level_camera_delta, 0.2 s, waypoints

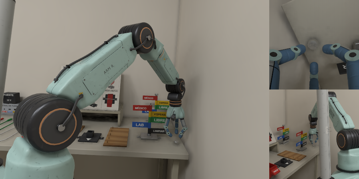R 226 353 822, 9 100 0, -64 6 76, 38, tips 0 -27 146, 23 13 146, -23 13 146. Base. Camera 407, 1 16 99, 100 -4 0

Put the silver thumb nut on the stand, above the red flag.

R501502498501505500501t500500500i500500500m500500500 B500500500
